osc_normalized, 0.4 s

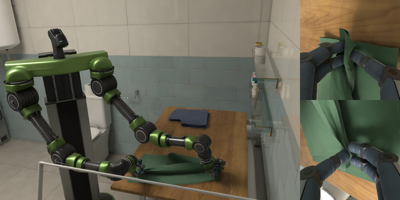R 415 304 38, -33 55 -77, 59 -52 -62, 0, tips 0 -9 144, 12 6 146, -12 5 146. L 588 680 36, -29 66 -70, 57 -46 -68, 6, tips 0 8 143, 12 -15 146, -12 -14 145. Base. Camera 1560 -72 909, -87 34 -35, 39 92 -5

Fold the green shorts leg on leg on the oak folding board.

[0.000, 0.000, 0.000, 0.000, 0.000, 0.000, 1.00, 0.000, 0.000, 0.000, 0.000, 0.000, 0.000, 0.000, 0.000, 0.000, 0.001, -0.005, 0.024, 0.000, 0.000, 0.000, 0.34, 0.000, 0.053, 0.004, 0.000, -0.036, 0.001, 0.000, -0.038, 0.002, 0.000, 0.000, 0.000]
